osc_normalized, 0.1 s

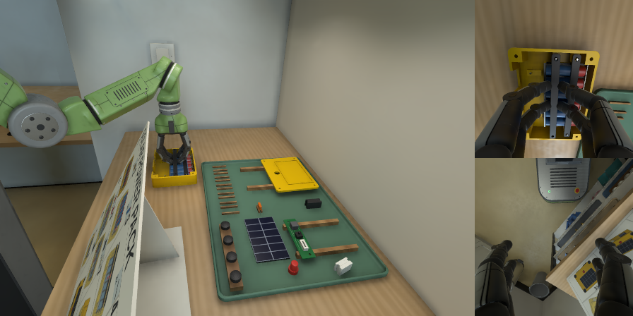R 377 -91 962, 0 0 -100, 0 100 0, 126, tips 18 -74 147, 18 74 147, -18 74 147, -18 -74 147. L 147 518 838, 1 0 -100, 61 79 1, 7, tips 19 13 146, 18 -11 146, -18 -11 146, -18 12 146. Base. Camera 726 86 1237, -53 69 -49, 78 63 5

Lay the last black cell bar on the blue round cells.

[0.000, 0.000, 0.000, 0.000, 0.000, 0.000, -1.00, 0.000, 0.000, 0.000, 0.000, 0.000, 0.000, 0.000, 0.000, 0.000, 0.000, 0.000, 0.000, 0.000, 0.000, 0.000, 0.000, 0.000, 0.000, 0.91, 0.000, 0.016, 0.006, 0.000, -0.019, 0.006, 0.000, -0.022, 0.007, 0.000, 0.025, 0.009, 0.000, 0.000, 0.000]
